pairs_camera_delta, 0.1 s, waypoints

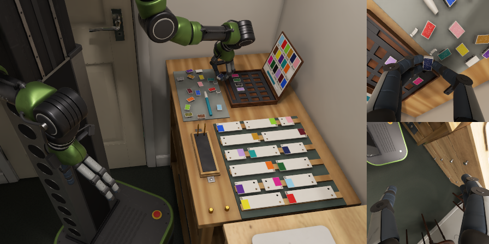R -223 151 775, 29 78 55, 83 8 -55, 126, tips 0 -75 146, 12 74 147, -12 74 147. L 158 -199 1366, -3 70 72, -75 -49 45, 16, tips 0 16 145, 12 -16 146, -12 -17 146. Base. Camera 1708, 2 -70 -71

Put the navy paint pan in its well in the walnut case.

R: position x=+0 y=+0 z=+0 rotation rx=+0.0 ry=+0.3 rz=-0.2 index index_x=+0 index_y=+0 index_z=+0 middle middle_x=+0 middle_y=+0 middle_z=+0 | L: position x=+79 y=+23 z=-18 rotation rx=-0.7 ry=+13.6 rz=+13.3 grip=-15 thumb thumb_x=+0 thumb_y=-4 thumb_z=-1 index index_x=+0 index_y=+2 index_z=-1 middle middle_x=+0 middle_y=+2 middle_z=+0 | base forward=+0 left=+0 turn_left=+0.0
